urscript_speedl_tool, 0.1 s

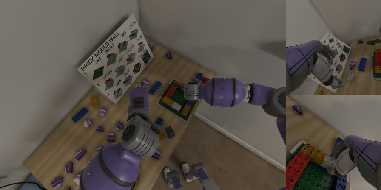R 251 724 309, 0 100 0, 59 0 80, 25, tips 13 26 124, 23 65 125, 5 66 124, -11 43 56. L -13 490 164, -2 97 26, 8 26 -96, 71, tips 15 -4 124, 24 -90 125, 6 -90 126, -10 -40 66. Base. Camera 769, -2 94 35, 100 2 0

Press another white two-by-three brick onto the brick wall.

speedl(in_tool([0.001, 0.001, -0.008, 0.00, 0.00, 0.00]), a=5) # right
rq_move(228) # right
set_thumb([-0.012, -0.085, 0.048]) # right
set_index([0.006, 0.040, 0.015]) # right
set_middle([-0.001, 0.032, 0.013]) # right
set_ring([0.000, 0.000, 0.000]) # right
speedl(in_tool([-0.016, -0.053, 0.014, -0.14, -0.08, -0.39]), a=5) # left
rq_move(73) # left
set_thumb([0.000, -0.030, 0.000]) # left
set_index([0.000, 0.030, 0.000]) # left
set_middle([0.000, 0.032, -0.001]) # left
set_ring([0.000, 0.000, 0.000]) # left
set_base([0.000, 0.000, 0.00])
